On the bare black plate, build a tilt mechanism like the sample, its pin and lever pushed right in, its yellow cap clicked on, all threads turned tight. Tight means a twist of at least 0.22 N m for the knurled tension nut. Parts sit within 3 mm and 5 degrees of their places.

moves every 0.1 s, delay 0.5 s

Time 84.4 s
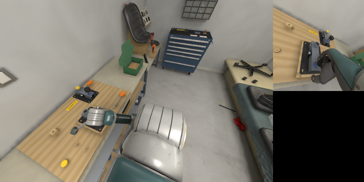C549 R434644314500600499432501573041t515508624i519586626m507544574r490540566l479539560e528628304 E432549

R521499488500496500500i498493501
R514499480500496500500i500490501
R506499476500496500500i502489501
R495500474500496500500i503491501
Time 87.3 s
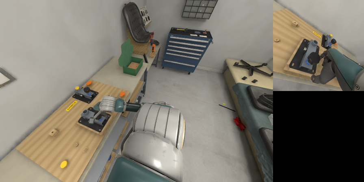C549 R445644322500600499416500554042t515508624i513586625m507544574r490540566l479539560e546617312 E432549

R478501493500496500500i501508501
R477501504500496500500i500510501
R479501513500497499500i499512500
R487501522500497500500i498513500
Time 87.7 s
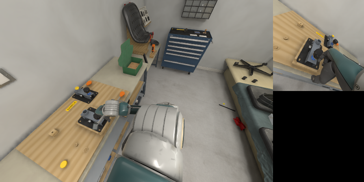C549 R446644313500600500413500550036t515508624i516574624m507544574r490540566l479539560e547618310 E432549

R496500527500498500500i497512500
R508500526500498500500i496506500
R516500519500497500500i497500500
R522499509501497500500i498497500
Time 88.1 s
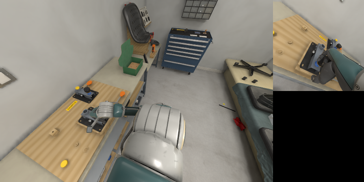C549 R438644313500600499410500544037t515508624i518578625m507544574r490540566l479539560e539620313 E432549

R523499499501497500500i499495500
R521499489500497500500i500493500
R516499481500496500500i502491500
R507500475500496500500i503491501
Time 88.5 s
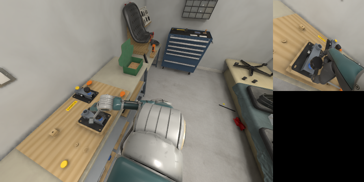C549 R439645323500600499408500540045t515508624i515592625m507544574r490540566l479539560e543615317 E432549

R496500471499495500500i503494501
R485501477500495500500i503501501
R478501487500496500500i503504500
R476501499500497500500i501508500
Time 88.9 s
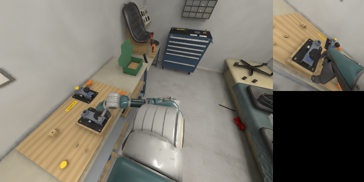C549 R448645321500600500407500537043t515508624i512588625m507544574r490540566l479539560e552610315 E432549

R476501509500497500500i500511500
R482501519500497500500i499512500
R490501525500497500500i499512500
R501500527500497500500i498506500
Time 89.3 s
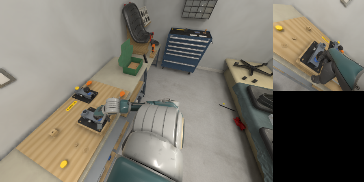C549 R444645313500600500405500532036t515508624i516576625m507544574r490540566l479539560e547614316 E432549

R510500523501497500500i497500500
R518499514501498500500i497496500
R521499508500498500500i497493500
R513499510i498491500
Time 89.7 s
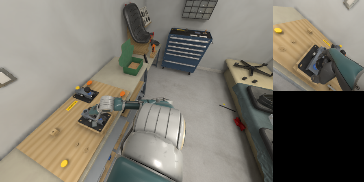C549 R437645320500600499403500526044t515509624i518591625m507544574r490540566l479539560e542613320 E432549

R500500512i499488501
R481500504i500493501
R468500491i501498500
R473499481i501501500
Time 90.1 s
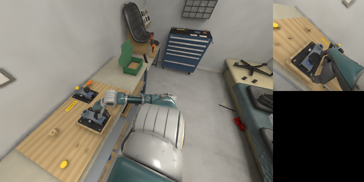C549 R443645326500600500403500523046t515508624i514596624m507544574r490540566l479539560e549607322 E432549

R487499478i501502500
R498499484
hold
hold
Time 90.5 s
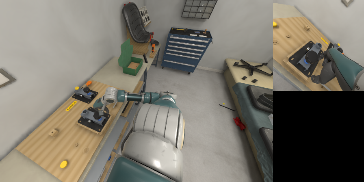C549 R436645327500600499402500522040t515508624i514583625m507544574r490540566l479539560e542608324 E432549

hold
hold
hold
hold
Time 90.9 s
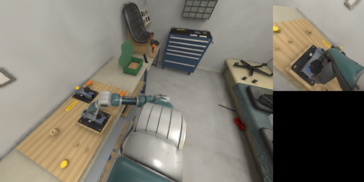C549 R433645321500600499402500522041t515508624i515585625m507544574r490540566l479539560e539612323 E432549

R500500499501495501500t500505500i500495500
R499501499501490502500
R499501499501488502500i500495500
R499500499500488502500t500503500i500495500
R500499499t500503500i500495500
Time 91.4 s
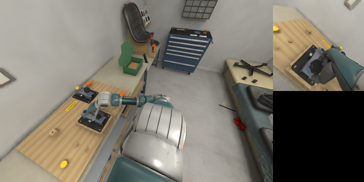C549 R433645321500600499402500522041t515508624i515585625m507544574r490540566l479539560e539612323 E432549

R500499499500498501500t500499500i500495500
Ri500495500
Rt500507499i501494499
Rt501523496i502480495m500500497r500500497l500500498
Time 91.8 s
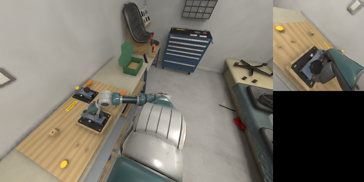C549 R433645322498600500400498509034t515513624i515580625m507544574r490540566l479539560e540608326 E432549

Rt503536491i505468489l501500497
Rt503539489i505465487m500500497r500500497
Rt504539488i505463486m500500497r500500497l501501497
R501499497500499500500m500500497r500500497
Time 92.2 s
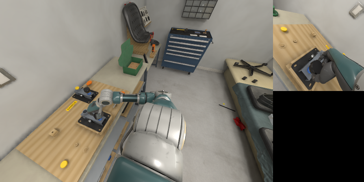C549 R432645322496600500400496505031t515513624i515574625m507544574r490540566l479539560e540607326 E432549

Rt509539488m500500497r500500497l500500498
Rt510539488m500500497r500500497l500500498
R500499499500501500500
R500499499500504500500t509539488m500500497r500501498l500501498
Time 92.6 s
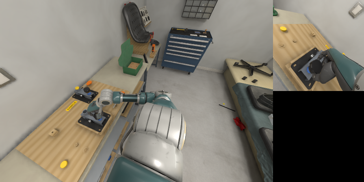C549 R432645322496600500400496505027t511516624i523573626m507544570r490540562l479539556e540607326 E432549

R500499498500508500500
R500499498500513500500
R501499498500516501500i505464486m500501498r499501499l500501499
R501499498500517501500
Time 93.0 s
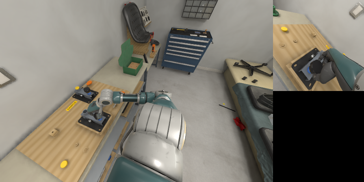C549 R433645322497600500400497504028t513516624i516573625m507544567r490540559l479540553e540607326 E432549

R500499499501518500500
R500499499501518500500t507539488r500501499
R500499499500519500500
R500499499500519500500
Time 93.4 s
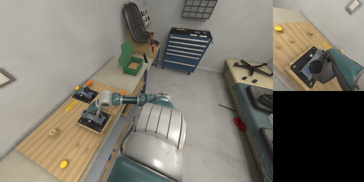C549 R433645322497600500402497520028t515516624i514573625m507544564r490541557l478541552e540611322 E432549

R500499499501518501500
R500499499501518501500
R500499499500518500500
R500499499500518500500
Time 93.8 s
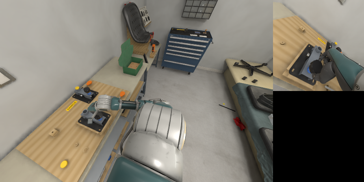C549 R433645322497600501410497544028t515515624i514573625m507545563r490542556l478542551e537618315 E432549

R500499499501519500500
R500499499501519500500
R500499499501518500500
R500499500501518500500
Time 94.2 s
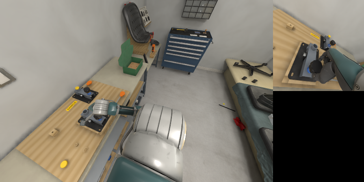C549 R433645322497600502425497566028t516515624i514573625m507545563r490542556l478542551e532624308 E432549

R500499500501519500500
R500499500500519500500
R500499500500519500500
R501499500501519500500
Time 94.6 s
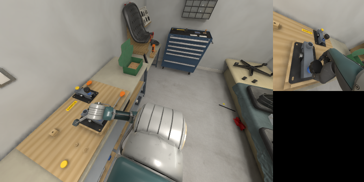C549 R433645322498600503444497583028t514515624i514573625m507545563r490542556l478542551e526629302 E432549

R501499500501518500500
R501499500501512500500
Rt511540488i506465487r500501499
hold
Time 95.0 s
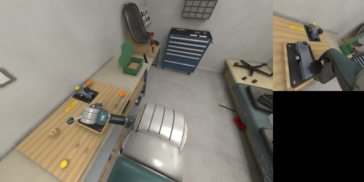C549 R433645322499600502471497596029t512515624i514573625m507545563r490542556l478542551e518632296 E432549

hold
R500500499500500500500t512540487i502464486
hold
hold
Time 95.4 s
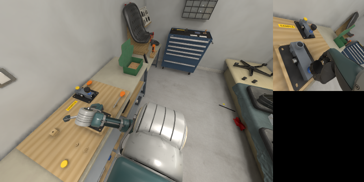C549 R433645322499600503484497599028t511515624i518573625m507545563r490543556l478542551e514633292 E432549

Ri506466487
R501499499
Rt508527494i503477494
Rt500506499i496493498
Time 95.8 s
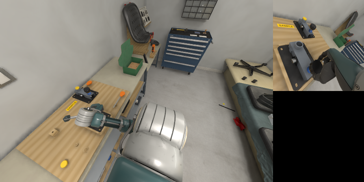C549 R433645322499600503483497599029t513515624i514572625m507545563r490543556l478542551e514633292 E432549

Rt498499500i495500500
Rt499499500i498501500
R501499499t501499500i498502500
Rt501499500i499502500
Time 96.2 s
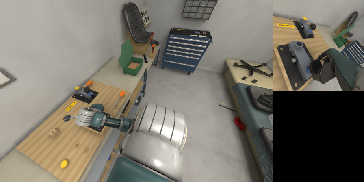C549 R433645322499600503483497599029t515515624i519573625m507545563r490543556l478542551e514633292 E432549

R500500499t502496500i500506500m500499503r500499502l500499502
Rt503492500i501512500m500500506r500497503l500499504
R500499498500496500500t502494500m500500506r500498506l500499503
R500499498500482500500t501498500m500500506r500499504l501498503
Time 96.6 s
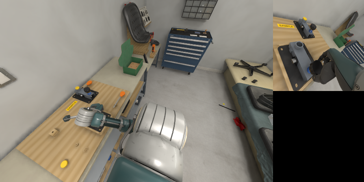C549 R433645322499600503484497599033t512512624i514575625m507545563r490543556l478542551e514633292 E432549

R501499499501469500500m499499505l501498503
R501499499500463500500t500501500r500500502l501499503
R501499498500462500500m500500502r500500502e536481532
R500499498500462501500r500500502l500500502
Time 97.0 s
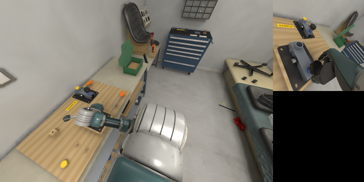C549 R433645322499600503479497598046t515505624i515586625m507544569r490540561l478540555e514633293 E432549

R500499498500463501500r500500502
R500499498500463500500r500500502
R500499498500463500500
R500499499499462500500r500500501
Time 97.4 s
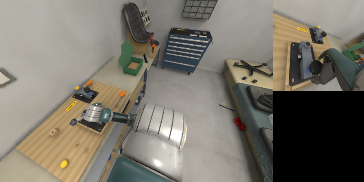C549 R433645322498600503437497578045t515506624i515587625m506543573r490540563l479539558e527628303 E432549

R500499499499467501500
R500499499499481501500
hold
hold
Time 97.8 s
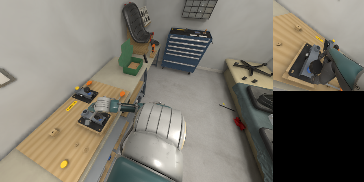C549 R433646322497600502404497528045t515506624i515587625m506544574r490540565l478539559e538617317 E432549

hold
hold
R500500499500493500500t500501500i500499500
R500500498500487500500t500505500i500495500
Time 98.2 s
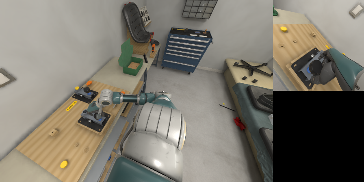C549 R433645321496600500400496504045t515506624i515587625m506544574r490540566l478539559e540608326 E432549

R500499499500484500500
R501499499500484500500t500505500i500495500
R501499499500484500500t500504500i500495500
R501499498500484500500t500504500i500495500
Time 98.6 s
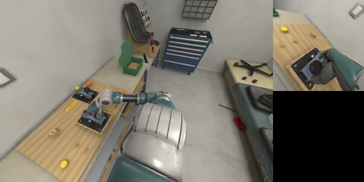C549 R432646322496600500400496500045t515506624i515587625m506544574r490540566l478539559e540607327 E432549

R500499499500490501500t500504500i500495500
Rt500504500i500495500
Rt500499500i500495500
Rt500506500i501494500
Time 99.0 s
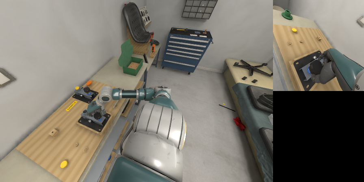C549 R433646321497600499403497477035t515512624i515580625m506544574r490540566l478539559e539601332 E432549

Rt501521497i503480496m500500498r500500498l500501498
Rt502535491i504468489m500500497r500500497l501500497
Rt503539488i505465486m500500497r500500497l501501497
R501499498t503540487i506463485m500500497r500500497l501501497
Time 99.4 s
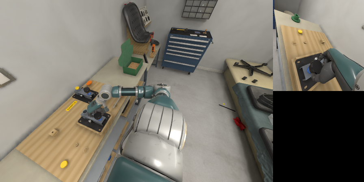C549 R432645322496600499405496469032t515513624i515575626m506544574r490540566l478539559e538600333 E432549

Rm500500497r500500497
R501499498501504500500m500500497r500500497l500500498
R500499498501508500500m500500497r500500497l500500498
R500499498500512500500
R500499499500515500500t506540488m500500497r500501498l500501498
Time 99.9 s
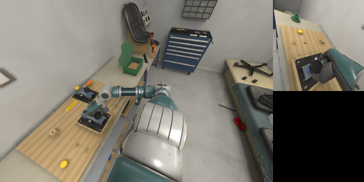C549 R433645321496600499405496469028t515516624i514573625m507544570r490540562l479540556e538600333 E432549

R500499499500517500500
R500499500500518500500t511540488m500501497r499501498
R500499501500519500500
R501499501501519500500t515540487i504464486r500501499l500501499
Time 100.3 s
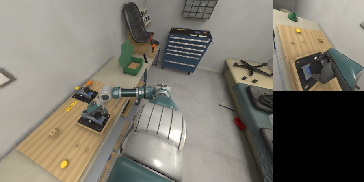C549 R433645321497600499402496481028t510516624i515573625m507544566r490540558l479540553e539601332 E432549

R501499499500500500500t518540487r500502499
hold
Rt518540487i500464485
hold
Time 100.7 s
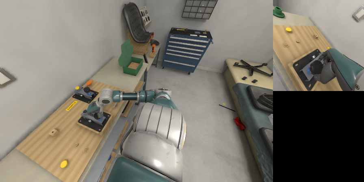C549 R433646321497600499400497503027t505516623i517572625m507545563r490541557l478541552e540606328 E432549

R500500497t517540487
Rt517539488i502464486
R501499499t509520497i500483496
Rt500500499i499500500
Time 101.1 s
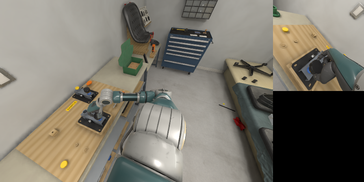C549 R433645321496600499400496502027t509517624i520573625m507545563r490543556l478542551e540605327 E432549

Rt500499500i499501500
R500498499t501499500i500501500
R500494499t501499500i500501500
R500487499t501498500i500502500
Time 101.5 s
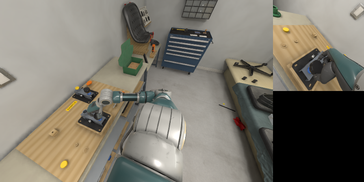C549 R432645321496600499400496501028t508516624i519573625m507545563r490543556l478542551e540605328 E432549

R501481499t504492500i499510500m500499505r500499502l500499501
R501479498t505491501i498513500m500499506r500498506l501498505
R500484498t505494501i498508500m500500506r500499504l500498504
R500492499t503499501i498503500m500500506l501498504
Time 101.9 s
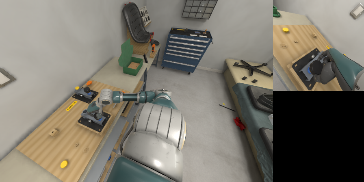C549 R432645321497600499400497502032t508513624i518575626m507545563r490543556l478542551e540605328 E432549

Rt502501500m500500505r500498504l500499504
hold
Rr500500502
Ri500501500m500500502l501500500
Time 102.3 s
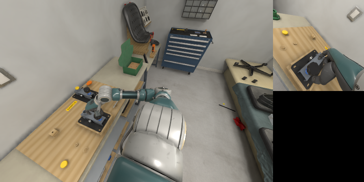C549 R433637321496600499400496503046t513505624i516587626m507544569r490541560l478540555e539603330 E432549

Rt500495500i502506500m499501514r500502501
Rt500489500i505511500m498516537r500501501l501500500
Rt500485499i506512500m499540546r500500502l500500501
Rt501487498i506511498m501554532
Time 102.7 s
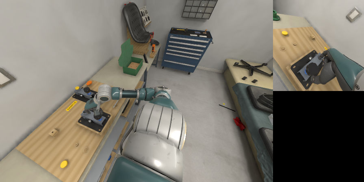C549 R433637321497600499400497503045t515506624i515588626m507544573r490540564l478539558e539603331 E432549

Rm502543513r500499501
Ri502504499m501525502
Rt500499500m500510500
hold
